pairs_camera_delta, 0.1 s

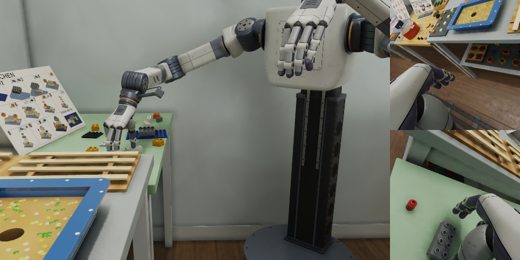R -222 60 1093, 1 96 27, -41 25 -88, 85, tips 15 -3 125, 24 97 125, 7 97 125, -10 40 66, -22 39 59. L 204 -124 691, 1 96 27, 64 -21 74, 96, tips 15 12 123, 21 -106 124, 4 -106 125, -13 -107 122, -28 -104 102. Base. Camera 1150, -1 -96 -26

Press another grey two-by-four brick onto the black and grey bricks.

R: position x=+0 y=+1 z=+0 rotation rx=-0.2 ry=-0.2 rz=+0.1 grip=-2 thumb thumb_x=+0 thumb_y=+2 thumb_z=+0 index index_x=+0 index_y=-2 index_z=+0 middle middle_x=+0 middle_y=-2 middle_z=+0 ring ring_x=+0 ring_y=+0 ring_z=-1 little little_x=+0 little_y=+0 little_z=+0 | L: position x=+0 y=+0 z=+0 | base forward=+0 left=+0 turn_left=+0.0
